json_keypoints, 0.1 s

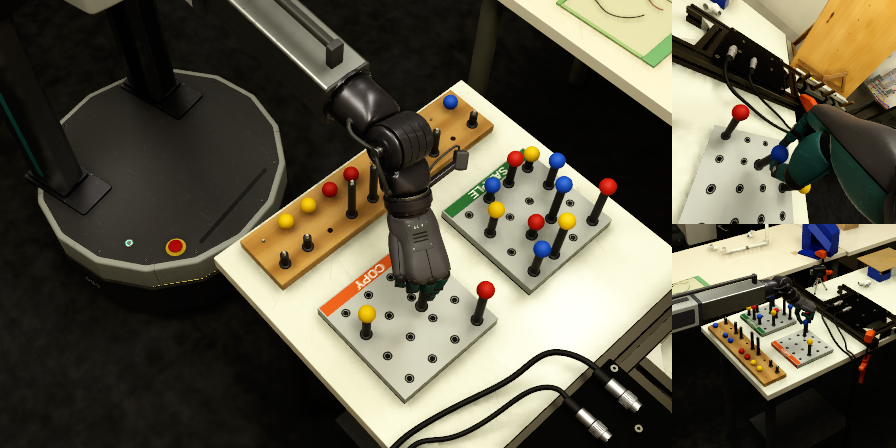R 854 -237 140, -1 1 -100, 77 -64 -1, 4, tips 15 30 122, 16 66 123, 7 33 70, -8 29 64, -17 31 57. Base. Camera 1087 -784 1239, -31 43 -85, 82 57 -1
{"arm": {"points": [854.5, -237.6, 259.9, 844.3, -228.9, 140.0, 863.1, -244.6, 139.8], "thumb": [15.5, 30.1, 122.0], "index": [15.7, 66.2, 122.8], "middle": [6.7, 32.9, 70.3], "ring": [-7.7, 29.1, 64.0], "little": [-17.1, 31.3, 56.6]}, "base": [0.0, 0.0, 0.000]}

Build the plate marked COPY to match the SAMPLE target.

{"arm": {"points": [874.3, -286.2, 252.8, 866.4, -279.5, 132.9, 881.7, -292.3, 132.8], "thumb": [16.4, 39.7, 119.4], "index": [16.7, 57.8, 121.6], "middle": [6.6, 32.7, 70.8], "ring": [-8.0, 29.2, 63.3], "little": [-16.4, 31.5, 57.1]}, "base": [-0.1, -0.1, 0.000]}
